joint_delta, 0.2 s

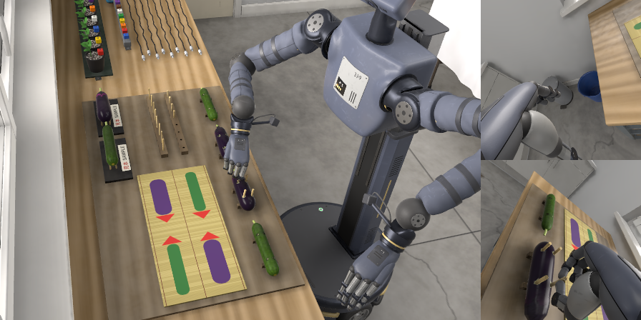R joints 39 37 -59 117 46 -60 3, 456 -35 841, 12 4 -99, 48 88 9, 0, tips 17 36 106, 19 54 107, 7 44 70, -10 41 62, -21 39 56. L joints 7 121 -36 116 78 -23 47, 429 511 973, 0 0 -100, -97 -22 0, 96, tips 15 12 123, 21 -106 124, 4 -106 125, -13 -107 122, -28 -104 102. Torso joints 680. Base. Camera 1068 981 2042, -37 -62 -69, -88 46 6

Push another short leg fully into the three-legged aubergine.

R500500500500499501500500t502510495i502490494m500500499r500500500l500500500 B500500500
